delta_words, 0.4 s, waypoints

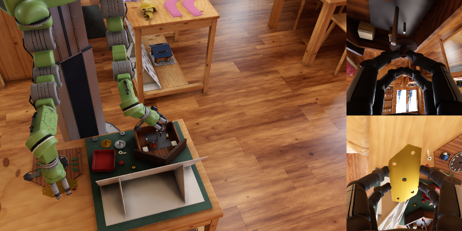R -383 1057 647, 0 100 0, -54 0 84, 51, tips 19 -33 146, 18 34 146, -18 34 146, -18 -34 146. L -19 1160 1074, 52 77 38, -59 0 81, 8, tips 19 10 146, 18 -14 146, -18 -5 145, -18 6 145. Base. Camera 1277, 2 72 69, 100 -3 0

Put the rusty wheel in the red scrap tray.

R up 1 tipaway 0 close 15t500516496i500475493m500476493r500524493 L left 3 up 35 near 1 cw 1 tipleft 1 close 8t500489495i500515493m500512494r500488494 B500500500
